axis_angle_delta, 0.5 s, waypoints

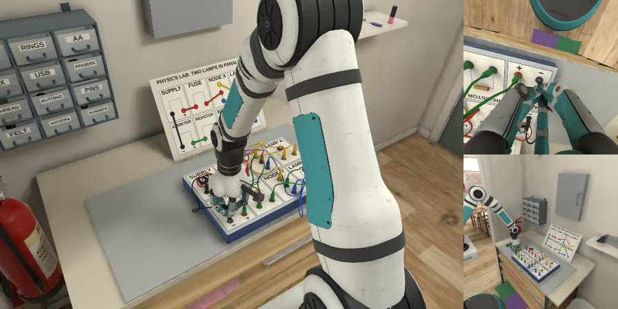R 502 -71 104, 0 0 -100, 62 78 0, 2, tips 0 -6 145, 9 -3 146, 9 7 148, -2 10 147, -7 0 146. Base. Camera -35 255 811, 66 -41 -63, -52 -85 1

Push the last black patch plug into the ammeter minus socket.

position: -0.2 -0.3 -0.2; gripper: 0.0; thumb: 0.0 0.0 0.1; index: -0.5 0.2 -0.1; middle: -0.8 -0.3 -0.4; ring: -0.3 -0.8 -0.2; little: 0.1 -0.4 -0.2
